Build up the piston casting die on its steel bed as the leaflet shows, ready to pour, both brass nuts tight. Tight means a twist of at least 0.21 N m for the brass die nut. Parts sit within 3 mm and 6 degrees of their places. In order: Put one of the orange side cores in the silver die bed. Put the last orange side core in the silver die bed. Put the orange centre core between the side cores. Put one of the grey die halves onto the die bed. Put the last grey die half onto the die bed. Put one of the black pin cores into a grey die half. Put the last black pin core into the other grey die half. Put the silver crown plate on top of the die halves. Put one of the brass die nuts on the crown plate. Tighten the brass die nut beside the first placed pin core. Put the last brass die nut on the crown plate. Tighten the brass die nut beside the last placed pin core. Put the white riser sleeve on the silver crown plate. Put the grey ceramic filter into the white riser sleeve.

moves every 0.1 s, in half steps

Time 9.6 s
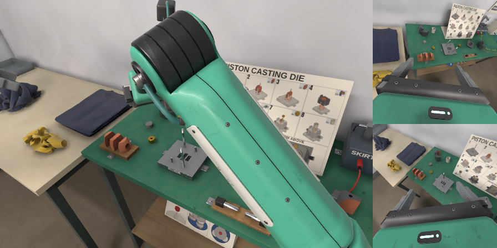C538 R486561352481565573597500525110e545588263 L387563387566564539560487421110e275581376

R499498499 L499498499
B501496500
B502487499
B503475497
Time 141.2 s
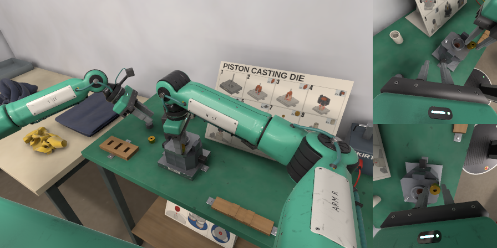C538 R487630384499600501469500405036e560590327 L461622416568573500500500400030e345592368

hold
R500496497500492500500
R500496497500454500500
R500498497500414500500
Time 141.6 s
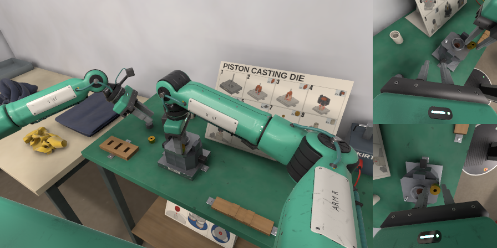C538 R487630384499600500481500402036e560589327 L461622416568573500500500400030e345592368

R500500497500394500500
R500498497501388501500
R501498499501388501500
R503498497500390500500
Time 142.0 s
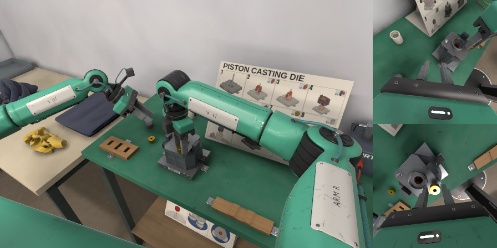C538 R487630384499600500558500418036e560586327 L461622416568573500500500400030e345592368

R500498497500390500500
R500498497501388501500
R500498497501388501500
R503498497503390500500
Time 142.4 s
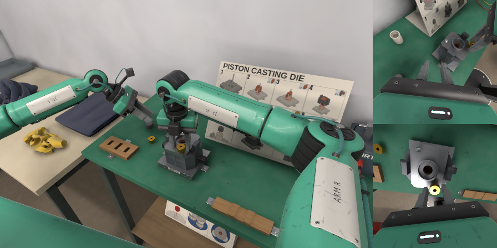C538 R486630384500600499599500488036e561583328 L461622416568573500500500400030e345592367

R501498499503390500500
R501498499501388501500
R500496497500388500500
R501498496500390500500
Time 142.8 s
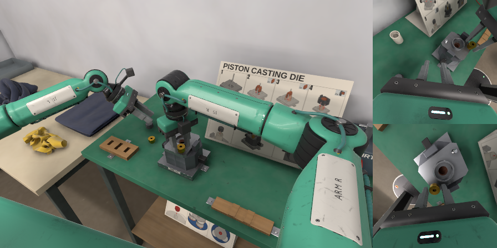C538 R487630384500600500576500565036e561580328 L461622416568573500500500400030e345592367

R501498496501390501500
R501498499501390501500
R501498499500388500500
R500498497500388500500
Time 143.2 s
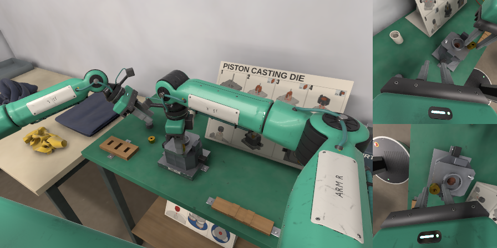C538 R487630384500600500504500600036e561578328 L461622416568573500500500400030e345592367

R500498497501390501500
R503498497501390501500
R503498497501388501500
R500498497501388499500
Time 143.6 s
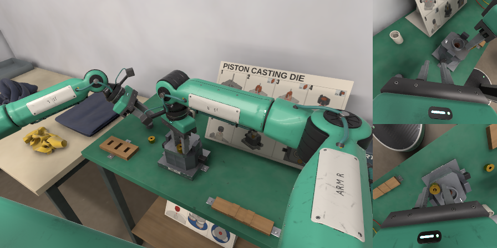C538 R487630384499600500429499571036e562577328 L461622416568573500500500400030e345592367

R500498497501390499500
R500498497500390500500
R503498497500390500500
R503498497501388501500
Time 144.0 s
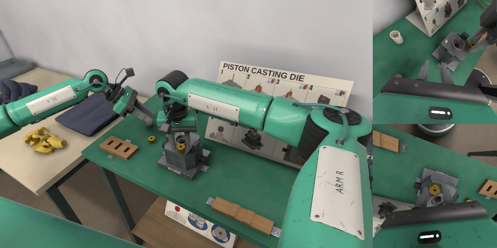C538 R486630384500600500400500496036e562575328 L461622416568573500500500400030e345592367

R501498499501388501500
R500498497500396500500
R500498497500436500500
hold
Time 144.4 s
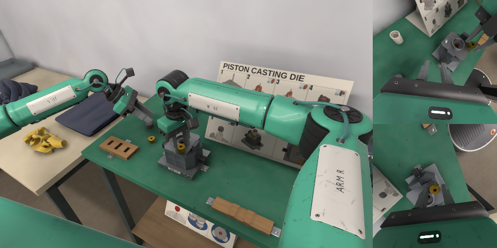C538 R486630384499600500426499433036e562574328 L461622416568573500500500400030e345592367

R503498497500496500500
hold
hold
R500498497503502500486
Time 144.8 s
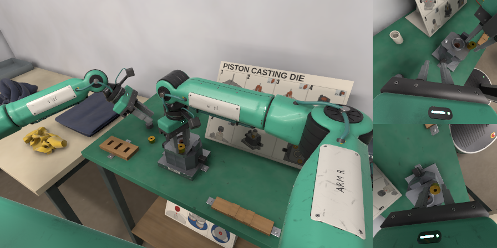C538 R487630384499600500427499432036e562574328 L461622416568573500500500400030e345592367

hold
R501498499500500500500
hold
R501498499500508500492
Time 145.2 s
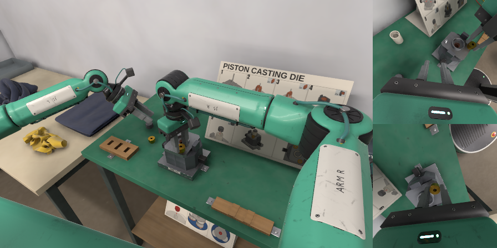C538 R486630384500600500427500432027e562574328 L461622416568573500500500400030e345592367

R501498499500546500500
R501498499500588500500
R503498497500606500500
R503498497500610500500
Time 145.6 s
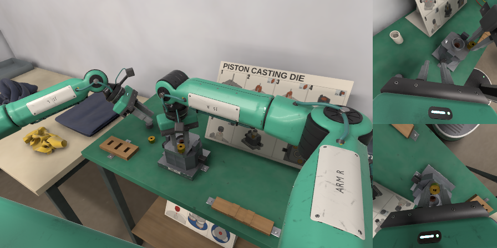C538 R486630384500600500402500479026e562575328 L461622416568573500500500400030e345592367

R503498497500612500500
R503498497500612500500
R501498496500610500500
R501498496500610500500
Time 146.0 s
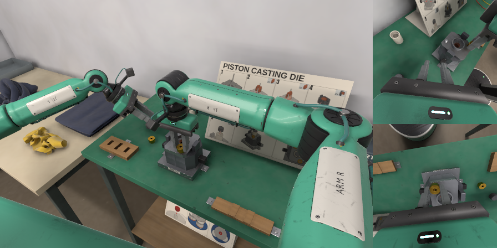C538 R487630384500600501413500549026e562576328 L461622416568573500500500400030e345592368

R500498497499612501500
R500498497499612501500
R500498497499612501500
R501498499499610499500
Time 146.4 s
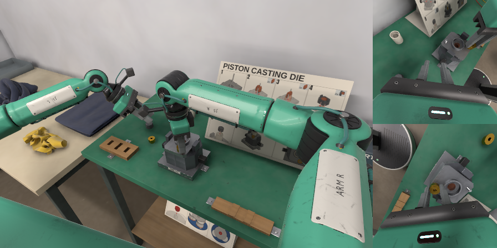C538 R487630384500600501488499599026e562578328 L462622416568573500500500400030e345592368

R501498499499610499500
R501498499500612500500
R501500499500612500500
R501500499500612500500
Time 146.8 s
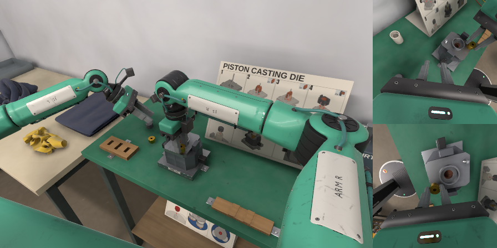C538 R487630384501600500557500582026e561579328 L461622416568573500500500400030e345592367

R501500499500612500500e494520500
R501500499500612500500
R501500499500610500500
R501500499500610500500
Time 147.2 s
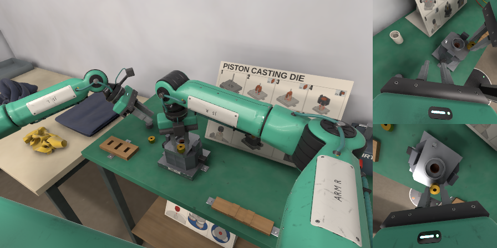C538 R486630384500600500599500514026e561582328 L461622416568573500500500400030e345592367

R501500499500612500500
R503500500500612500500
R503500500500612500500
R503500500500612500500
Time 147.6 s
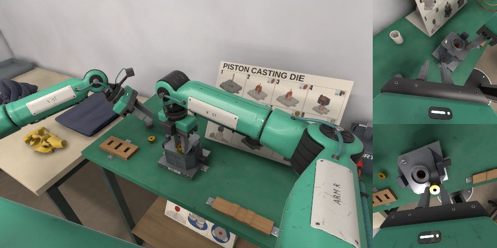C538 R486630384500600500570500429026e560585327 L461622416568573500500500400030e345592367

R503500500500610500500
R504500498499610501500
R504500498499612501500
R504500498499604499510
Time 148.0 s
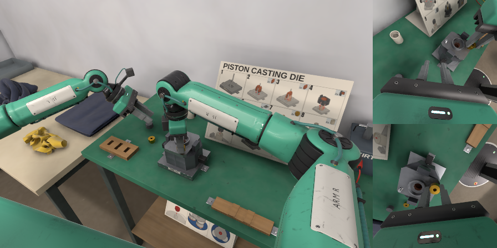C538 R486630384499600500495500400026e560588327 L461622416568573500500500400030e345592367

R504500498499566499500
hold
R500498497500504500500
R500496497500492500500
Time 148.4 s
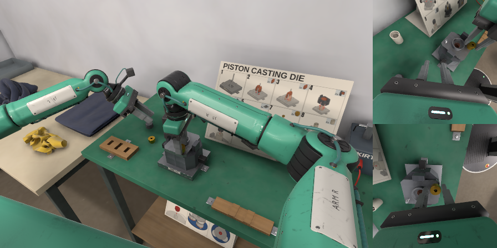C538 R487630384499600500466500406036e559589327 L462622416568573500500500400030e345592368

R500498497500454500500
R501498496500412500500
R501498496501392501500
R500498497501390501500
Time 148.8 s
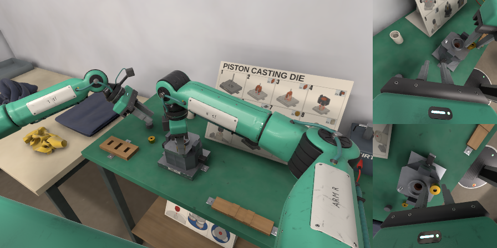C538 R486630384499600500520500402036e560587327 L461622416568573500500500400030e345592367

R500498497501390501500
R500498497501388501500
R501498496503388500500
R503498497501388499500
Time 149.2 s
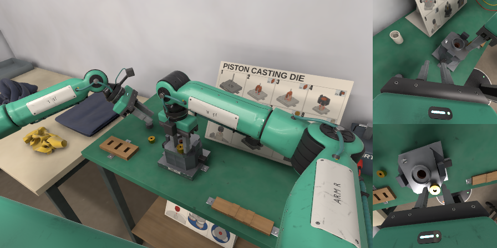C538 R486630384499600500580500440036e561584327 L461622416568573500500500400030e345592367

R501496499500390500500
R500498497501390501500
R500498497501388501500
R501498499501388501500
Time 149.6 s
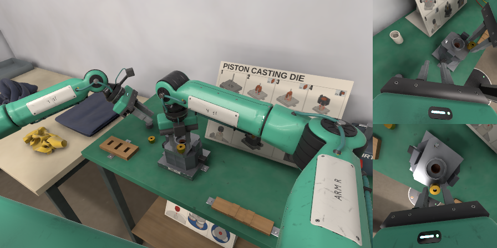C538 R486630384500600500596500528036e561581328 L461622416568573500500500400030e345592367

R501498499501390501500
R501498496501390499500
R501498496501388499500
R500498497501388501500
